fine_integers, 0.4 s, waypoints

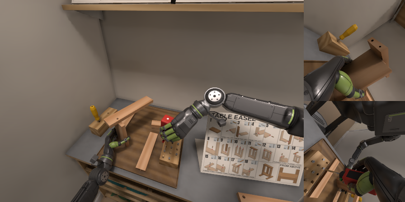R 412 -160 216, 50 48 -72, -75 65 -8, 36, tips 16 22 124, 22 73 126, 4 72 125, -13 70 122, -27 69 109. L 558 40 82, 49 -87 10, -87 -49 0, 82, tips 15 1 124, 21 -103 125, 3 -89 126, -12 -93 122, -28 -101 104. Base. Head -13 38. Camera 107 -21 636, 77 -17 -61, -22 -98 0
41183,-16033,21638,-10350,21641,3069,3568,1572,2152,12423,2224,7269,12587,397,7170,12528,-1283,7029,12153,-2717,6897,10914,55850,3990,8198,14870,-8650,16402,8162,1512,70,12418,2117,-10330,12474,298,-8856,12609,-1218,-9332,12188,-2785,-10125,10407,0,0,0,-2222,6586

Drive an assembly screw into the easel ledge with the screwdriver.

41096,-16092,21022,-10354,21635,3055,2110,1713,6159,10819,2055,5150,11980,466,6003,12190,-1185,6455,12042,-2706,6695,10900,55828,3970,8197,14804,-8541,16410,6681,1387,-5534,11517,2150,-8255,12865,339,-7667,12414,-1159,-8423,12192,-2862,-9174,10838,4,3,1,-2222,6586
